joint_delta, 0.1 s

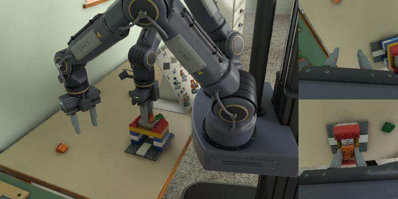R joints -46 45 0 107 -19 44 79, 330 72 121, 0 0 -100, -29 -96 0, 30. L joints -3 34 2 92 -25 58 -22, 502 199 160, 0 0 -100, -66 -75 0, 48. Torso joints 473. Base. Camera 141 846 639, 20 -85 -49, -98 -18 -7

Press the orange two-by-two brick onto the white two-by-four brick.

R500501500500500500500511 L500499500501500500500500 B500500500
